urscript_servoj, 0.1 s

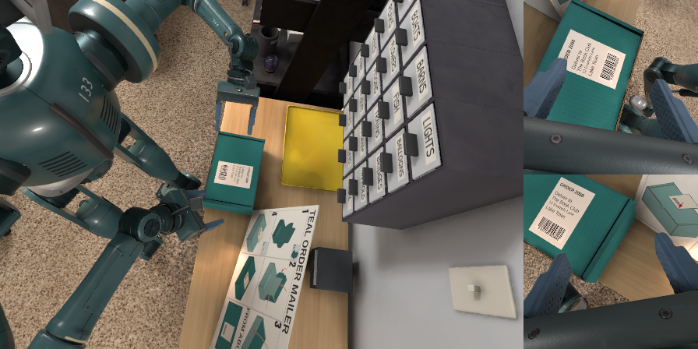R joints 87 34 -101 128 -130 49 47, 378 34 199, 33 58 -75, 88 -48 1, 80. L joints -46 68 42 134 -72 60 -39, 318 258 225, 28 -69 -67, -88 -47 12, 80. Torso joints 367. Base. Camera 515 -86 917, -8 35 -93, 87 48 10
servoj([1.5101, 0.5850, -1.7655, 2.2303, -2.2758, 0.8592, 0.8194]) # right
rq_move(69) # right
servoj([-0.8116, 1.1850, 0.7326, 2.3325, -1.2496, 1.0491, -0.6848]) # left
rq_move(69) # left
set_torso([0.367])
set_base([0.000, 0.000, 0.0000])

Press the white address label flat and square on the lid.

servoj([1.5091, 0.5838, -1.7657, 2.2288, -2.2756, 0.8583, 0.8184]) # right
servoj([-0.8116, 1.1844, 0.7329, 2.3320, -1.2491, 1.0497, -0.6864]) # left
